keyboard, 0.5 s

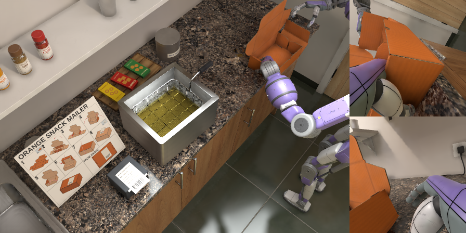R 645 1216 1404, -56 61 -56, -81 -24 54, 78, tips 15 1 125, 21 93 125, 4 94 125, -13 94 122. L 406 1301 1146, -41 81 43, -69 3 -72, 6, tips 13 -37 123, 21 -59 124, 4 -58 125, -12 -58 122. Base. Camera 2234, 0 83 55, 100 1 0

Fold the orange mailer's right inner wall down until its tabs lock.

R> d18 f1 s3 i21 q12 j8 x19 thumb 1 10 1 index 0 -6 0 middle 0 -3 0 ring 0 -1 0 L> x6
